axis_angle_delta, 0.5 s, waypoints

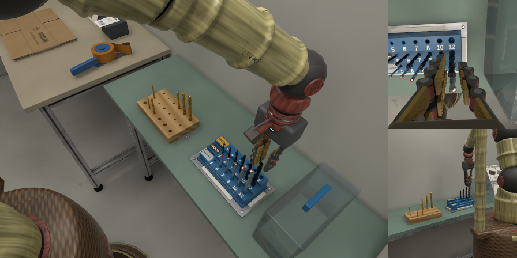R 655 -37 1037, -1 0 -100, 23 -97 0, 19. Camera 360 -275 1576, 25 59 -77, 92 -40 -1

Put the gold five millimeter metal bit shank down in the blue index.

position: -0.2 0.4 3.7; gripper: 1.2
